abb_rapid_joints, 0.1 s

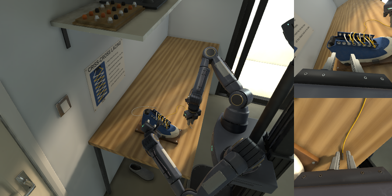R joints 31 52 45 131 -84 54 131, 324 -153 29, -1 0 -100, -76 -65 1, 18. L joints 50 99 96 92 -73 58 -82, 559 48 157, 22 -88 -41, -83 6 -56, 42. Torso joints 534. Base. Camera 363 818 1047, 21 -73 -65, -96 -28 0
T_ROB_R: MoveAbsJ [31.4,51.7,45.3,131.1,-84.2,54.4,130.9], vmax, fine, tool0;
T_ROB_R: g_MoveTo 17.8;
T_ROB_L: MoveAbsJ [50.2,99.2,96.4,92.4,-73.0,57.7,-82.0], vmax, fine, tool0;
T_ROB_L: g_MoveTo 41.7;
Set_torso [534.4];
Set_base [0.0,0.0,0.0];

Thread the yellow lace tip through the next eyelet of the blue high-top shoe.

T_ROB_R: MoveAbsJ [30.4,54.3,43.0,130.7,-87.8,53.7,132.3], vmax, fine, tool0;
